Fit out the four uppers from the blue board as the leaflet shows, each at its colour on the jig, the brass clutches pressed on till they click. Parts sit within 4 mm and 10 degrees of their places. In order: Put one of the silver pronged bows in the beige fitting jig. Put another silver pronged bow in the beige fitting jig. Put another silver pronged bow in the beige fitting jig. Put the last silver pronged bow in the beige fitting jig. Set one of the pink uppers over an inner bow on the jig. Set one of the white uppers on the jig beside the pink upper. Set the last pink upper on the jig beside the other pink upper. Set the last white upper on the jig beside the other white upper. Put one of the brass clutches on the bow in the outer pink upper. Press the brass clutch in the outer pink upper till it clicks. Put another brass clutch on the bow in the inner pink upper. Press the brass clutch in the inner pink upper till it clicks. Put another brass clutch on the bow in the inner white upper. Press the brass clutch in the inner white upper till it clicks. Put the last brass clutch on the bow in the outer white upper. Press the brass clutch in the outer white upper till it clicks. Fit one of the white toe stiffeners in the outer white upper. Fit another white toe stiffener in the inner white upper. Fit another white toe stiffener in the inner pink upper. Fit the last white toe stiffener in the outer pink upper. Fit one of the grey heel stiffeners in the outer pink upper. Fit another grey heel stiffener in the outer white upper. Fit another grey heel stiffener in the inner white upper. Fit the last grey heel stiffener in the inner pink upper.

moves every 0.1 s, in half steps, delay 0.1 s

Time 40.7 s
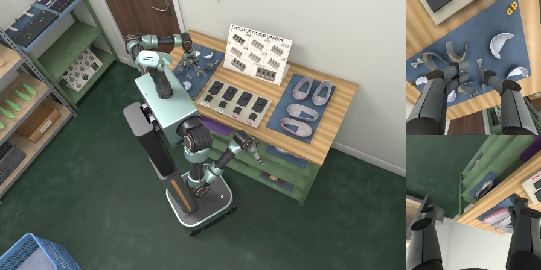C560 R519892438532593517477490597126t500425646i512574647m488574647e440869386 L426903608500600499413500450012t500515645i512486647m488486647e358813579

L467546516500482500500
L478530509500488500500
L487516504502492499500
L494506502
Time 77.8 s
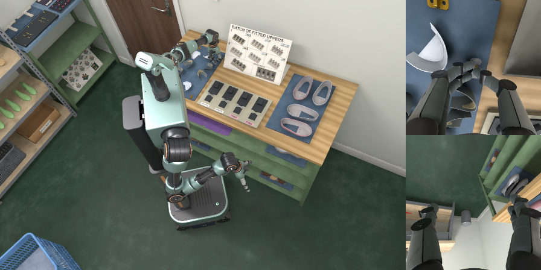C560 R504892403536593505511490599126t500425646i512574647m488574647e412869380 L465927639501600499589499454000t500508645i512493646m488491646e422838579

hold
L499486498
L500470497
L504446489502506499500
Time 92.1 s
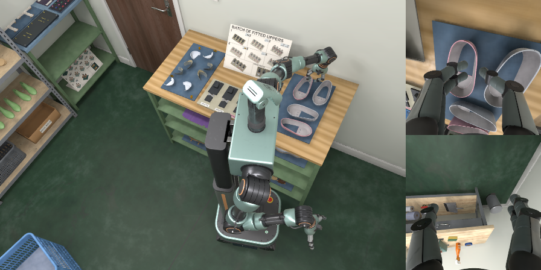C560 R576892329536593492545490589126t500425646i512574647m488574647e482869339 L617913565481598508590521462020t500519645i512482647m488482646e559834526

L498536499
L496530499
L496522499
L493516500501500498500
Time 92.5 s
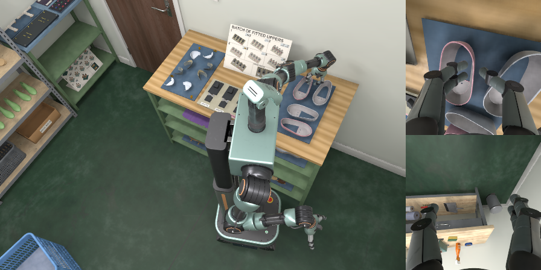C560 R577892329536593492545490589126t500425646i512574647m488574647e482869339 L617920565481598508590521462020t500519645i512482647m488482646e563837522

L494510498
L496502499
hold
hold
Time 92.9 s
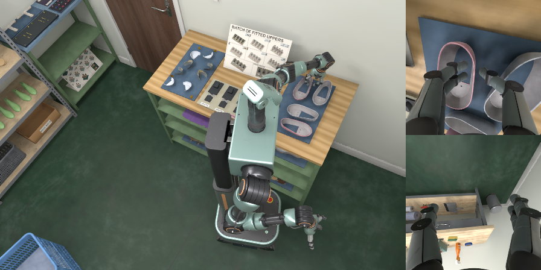C560 R576892329536593492545490589126t500425646i512574647m488574647e482869339 L616922565481598508590520462020t500519645i512482647m488482646e563838521

Lt500495500i500506500m500504500
hold
Lt500495500i500506500m500504500
Lt500495500i500506499m500504500
Lt500495500i500506499m500504500
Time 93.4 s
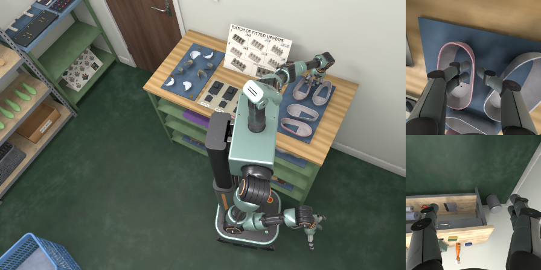C560 R576892329536593492545490589126t500425646i512574647m488574647e482869339 L617922565481598508590521462011t500515645i512487647m488486646e563838521

Lt500495500i500506500m500504500
Lt500495500i500505500m500504500
Lt500495500i500504500m500504500
Lt500501500i500500499m500505500
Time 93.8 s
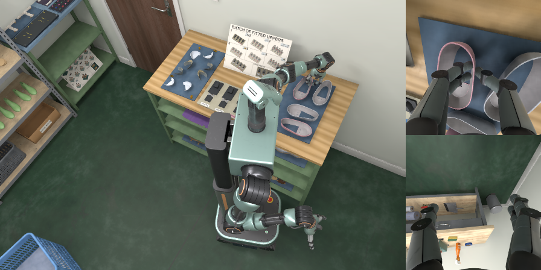C560 R576892329536593492545490589126t500425646i512574647m488574647e482869339 L617922565481598508590521462001t500510646i512493647m488490646e563838521

Lt500499499i500502499m500501500
Lt500491495i500507497m500506497
Lt500482491i500513495m500510495
Lt500478488i500516492m500515492
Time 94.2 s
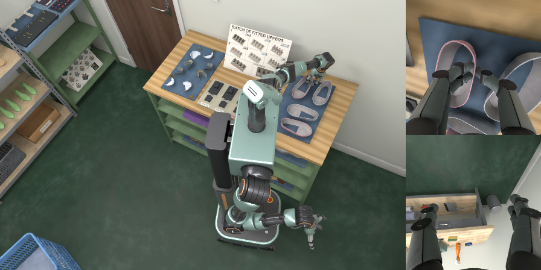C560 R576892329536593492545490589126t500425646i512574647m488574647e482869339 L616922565481598508590521462000t500509645i512494646m488492647e563838521

hold
Lt500480489i500516492
hold
hold
L497484498
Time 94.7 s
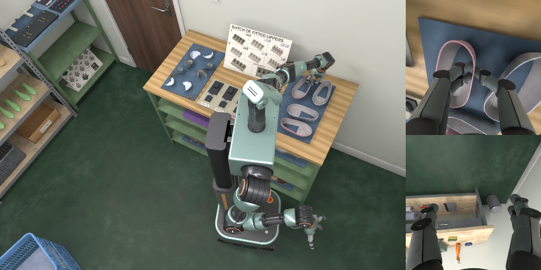C560 R576892329536593492545490589126t500425646i512574647m488574647e482869339 L617922565481598508590521462000t500507645i512495646m488493646e563838521

L498468496500502500500
L501448484500506500500
L508436462498514499500
L515442426498528499500
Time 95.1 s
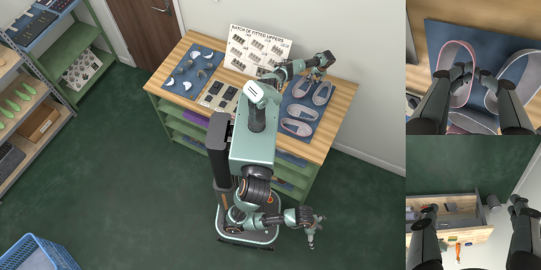C560 R576892329536593492545490589126t500425646i512574647m488574647e482869339 L617916564481598509590521461000t500507645i512495646m488493646e559836525

L521458399500538500500
L522474390500542500500
L523486395500540500500
L520494415499532502500
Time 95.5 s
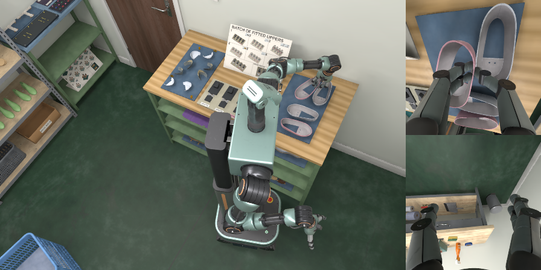C560 R576892329536593492545490589126t500425646i512574647m488574647e482869339 L621907546485598513577520440000t500507645i512495646m488493646e553836528

L516496432499526502500
L509500453499518502500
L504502472498510499500
L500500488498504499500
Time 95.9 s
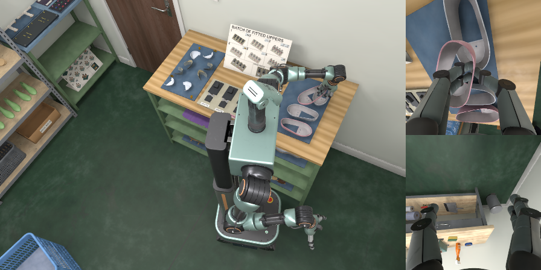C560 R576892329536593492545490589126t500425646i512574647m488574647e482869339 L625907531486598516563521426000t500507645i512495646m488493646e554842523

hold
L498498499500500500500
hold
hold
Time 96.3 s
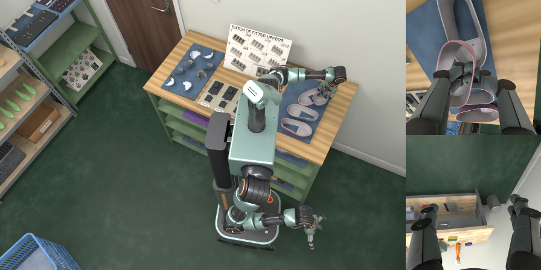C560 R576892329536593492545490589126t500425646i512574647m488574647e482869339 L625907529487598516562520424000t500507645i512495646m488493646e554843522

B500500501
B497498508
B491493520
B485488535
B480484549
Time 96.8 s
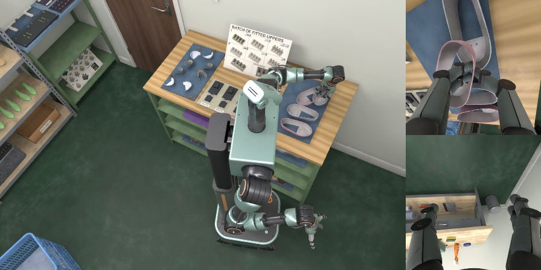C560 R578893330536593493543490590126t500425646i512574647m488574647e482869338 L622908532486598515564520426000t500507645i512495646m488493646e549843522

B476480561
B473477567
B471475572
B470475575
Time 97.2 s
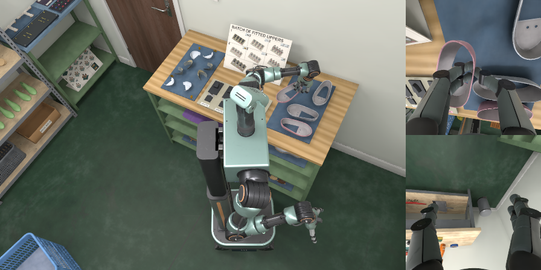C560 R578892338537593499527490596126t500425646i512574647m488574647e483869329 L587907544484598513575520438000t500507645i512495646m488493646e518843523

B471475575
B473477569
B476480560
B479483551
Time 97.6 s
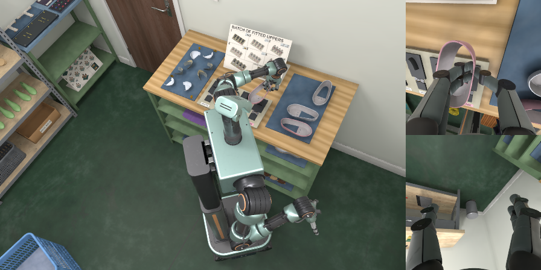C560 R577892347536593507506490599126t500425646i512574647m488574647e487869320 L543907551482598509587520455000t500507645i512495646m488493646e481843516

L501498497 B486488537
B491493524
hold
hold
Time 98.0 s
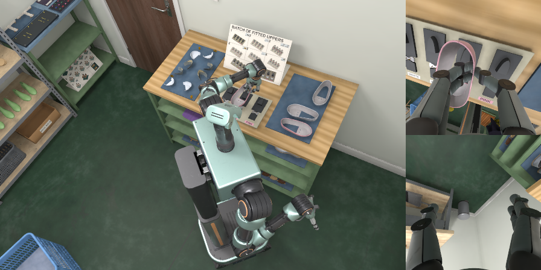C560 R576892352535593511494490599126t500425646i512574647m488574647e490869315 L518907550481598507592520466000t500507645i512495646m488493646e460843508

hold
hold
hold
hold
